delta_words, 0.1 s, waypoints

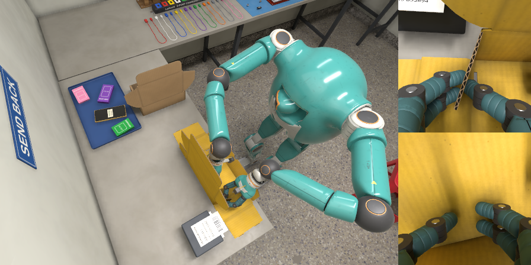R 86 936 307, -10 99 -8, 31 -5 -95, 20, tips 0 -17 145, 12 20 146, -12 21 147. L 153 925 197, -56 77 -30, -48 -1 88, 0, tips 0 6 144, 12 -5 146, -12 -10 147. Base. Camera 956, 4 88 48, 100 -5 0

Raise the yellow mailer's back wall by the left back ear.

R right 3 down 8 near 4 tipaway 0 close 1t500501500i500501500m500500500 L right 1 down 7 near 6 ccw 1 tipright 1 open 1t500478487i500515493m500524487 B500500500
